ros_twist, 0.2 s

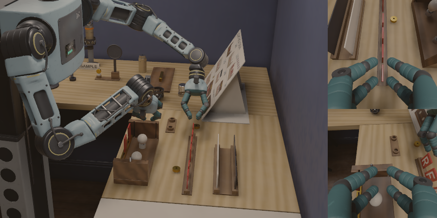R 342 93 147, -3 69 -72, 100 4 0, 14, tips 19 -15 131, 19 15 131, -19 15 132, -19 -15 131. L 489 195 105, 5 -64 -77, -100 -8 1, 14, tips 18 15 131, 19 -15 131, -19 -15 131, -19 15 131. Base. Camera 669 -1361 895, -17 88 -44, 98 19 1

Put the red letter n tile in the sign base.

right_twist: {linear: {x: 0.227, y: -0.017, z: 0.000}, angular: {x: 0.17, y: 0.01, z: 0.08}}
right_gripper: {position: 0.014}
right_thumb: {thumb_x: 0.000, thumb_y: 0.000, thumb_z: 0.000}
right_index: {index_x: 0.000, index_y: 0.000, index_z: 0.000}
right_middle: {middle_x: 0.000, middle_y: 0.000, middle_z: 0.000}
right_ring: {ring_x: 0.000, ring_y: 0.000, ring_z: 0.000}
left_twist: {linear: {x: 0.000, y: 0.000, z: 0.000}, angular: {x: 0.00, y: 0.00, z: 0.00}}
left_gripper: {position: 0.014}
left_thumb: {thumb_x: 0.000, thumb_y: 0.000, thumb_z: 0.000}
left_index: {index_x: 0.000, index_y: 0.000, index_z: 0.000}
left_middle: {middle_x: 0.000, middle_y: 0.000, middle_z: 0.000}
left_ring: {ring_x: 0.000, ring_y: 0.000, ring_z: 0.000}
cmd_vel: {linear: {x: 0.000, y: 0.000}, angular: {z: 0.00}}
